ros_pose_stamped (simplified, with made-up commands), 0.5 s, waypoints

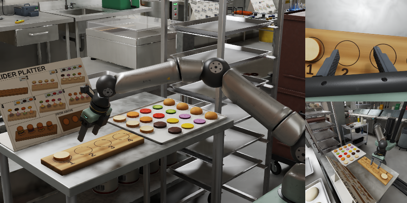R 711 347 77, 44 9 -90, 19 -98 0, 66. Camera -555 1243 725, 68 -66 -32, -69 -72 0
pose: {position: {x: 0.7111, y: 0.3467, z: 0.0766}, orientation: {x: -0.969, y: -0.094, z: -0.228, w: 0.023}}
gripper: {position: 0.0660}

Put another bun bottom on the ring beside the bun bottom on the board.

pose: {position: {x: 0.7135, y: 0.1591, z: 0.0643}, orientation: {x: -0.981, y: -0.026, z: -0.190, w: 0.007}}
